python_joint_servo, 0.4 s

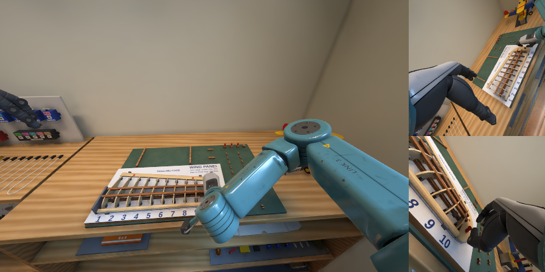R joints 100 28 -114 133 29 -112 110, 463 -167 58, 26 -34 -90, 94 -14 32, 8, tips 17 31 106, 18 64 108, 7 44 74. L joints 105 51 -43 98 95 -103 10, 477 257 369, 0 0 -100, -76 65 0, 96, tips 15 12 123, 21 -106 124, 4 -106 125. Torso joints 252. Base. Head -19 32. Camera 176 -29 488, 81 -27 -52, -32 -95 0
right.servo_j([1.746, 0.495, -1.996, 2.314, 0.515, -1.953, 1.926])
right.gripper.move(0.008)
right.move_thumb(0.017, 0.031, 0.106)
right.move_index(0.018, 0.064, 0.108)
right.move_middle(0.007, 0.044, 0.074)
left.servo_j([1.829, 0.894, -0.747, 1.714, 1.665, -1.801, 0.170])
left.gripper.move(0.096)
left.move_thumb(0.015, 0.012, 0.123)
left.move_index(0.021, -0.106, 0.124)
left.move_middle(0.004, -0.106, 0.125)
torso.move(0.252)
base.move(0.000, 0.000, 0.000)
head.move(-0.328, 0.551)

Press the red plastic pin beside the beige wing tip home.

right.servo_j([1.710, 0.450, -2.039, 2.253, 0.493, -1.969, 1.902])
right.gripper.move(0.009)
right.move_thumb(0.018, 0.030, 0.107)
right.move_middle(0.006, 0.044, 0.075)
head.move(-0.326, 0.551)
